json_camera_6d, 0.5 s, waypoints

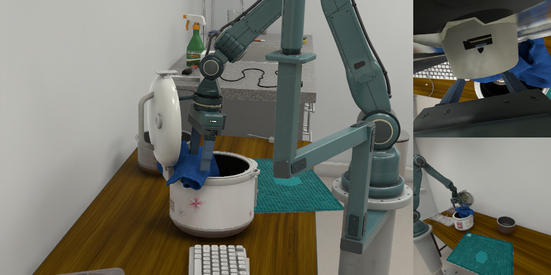R -17 50 1538, -14 96 26, -30 -29 91, 80. Camera 1444, 2 -96 -28
{"arm": {"position": [-0.017, 0.050, 1.538], "rotation": [-0.945, -0.048, -0.323, -0.297, -0.292, 0.909], "gripper": 0.080}}

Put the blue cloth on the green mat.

{"arm": {"position": [-0.019, 0.067, 1.544], "rotation": [-0.944, -0.052, -0.325, -0.297, -0.291, 0.910], "gripper": 0.040}}
